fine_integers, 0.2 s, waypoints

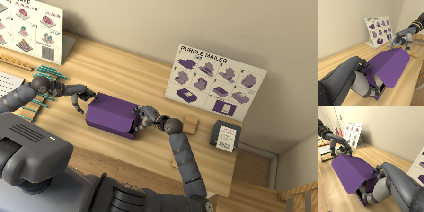R 447 -123 144, -26 54 -80, 87 49 4, 42, tips 15 9 124, 15 88 125, 6 43 74, -10 41 66, -21 39 60. L 442 99 144, -24 -54 -80, -89 46 -4, 44, tips 16 -7 124, 15 -89 125, 6 -43 74, -10 -40 66, -22 -39 59. Base. Camera -7 -277 1265, 44 6 -89, 31 -95 9
44703,-12257,14405,-12848,-22261,-4802,4166,1475,889,12445,1492,8798,12494,570,4312,7440,-988,4059,6647,-2093,3941,5969,44210,9928,14409,13219,-22090,4886,4418,1554,-693,12438,1544,-8887,12539,650,-4336,7409,-1004,-3981,6558,-2174,-3943,5942,0,0,0

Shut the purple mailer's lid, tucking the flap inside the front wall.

44505,-12253,14974,-13423,-20703,-3512,4630,1476,526,12443,1493,8904,12499,617,4312,7400,-991,4060,6590,-2143,3950,5902,44028,9985,14917,13932,-20425,3688,4850,1453,-409,12438,1441,-9176,12539,651,-4346,7357,-1006,-4010,6471,-2153,-3945,5955,10,0,0
